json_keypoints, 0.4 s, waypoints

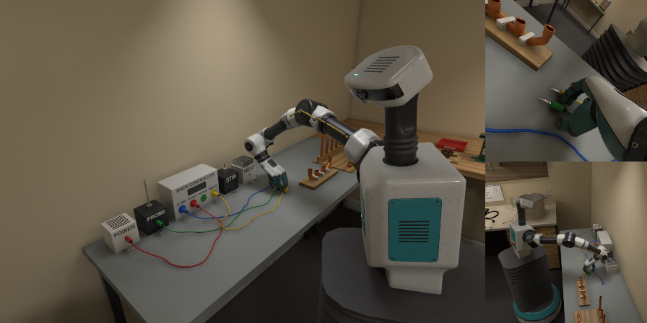R 383 -516 18, -4 -4 -100, -91 42 2, 33, tips 15 22 124, 23 71 126, 7 70 125, -10 40 66, -22 39 59. Base. Camera 215 653 661, 25 -88 -40, -97 -25 -4
{"arm": {"points": [387.6, -511.2, 137.5, 406.9, -526.8, 17.1, 358.5, -504.5, 18.2], "thumb": [15.0, 22.2, 124.4], "index": [23.3, 70.8, 125.6], "middle": [6.6, 70.2, 124.7], "ring": [-9.9, 39.9, 66.4], "little": [-21.6, 38.6, 59.1]}, "base": [0.0, 0.0, 0.000]}

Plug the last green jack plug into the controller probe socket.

{"arm": {"points": [382.9, -511.7, 136.3, 402.5, -527.7, 16.0, 353.4, -504.9, 17.1], "thumb": [14.9, 22.6, 124.4], "index": [23.5, 70.7, 125.8], "middle": [6.6, 71.6, 125.2], "ring": [-9.9, 40.0, 65.9], "little": [-21.4, 38.4, 59.1]}, "base": [0.0, 0.1, 0.000]}
